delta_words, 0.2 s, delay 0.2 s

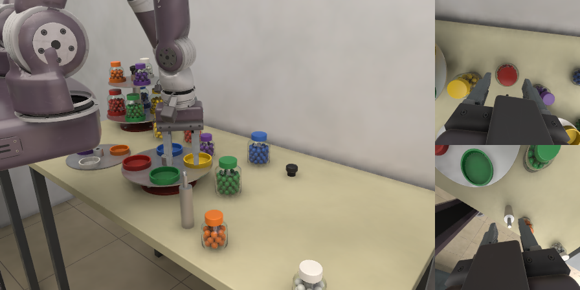R -83 326 724, 0 100 3, 100 0 7, 47. L -108 362 1233, 26 93 24, 68 0 -73, 70. Base. Camera 493, -1 38 93, 100 2 0

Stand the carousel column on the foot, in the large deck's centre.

R right 3 near 9 tipnear 1 cw 1 L left 1 B500500500
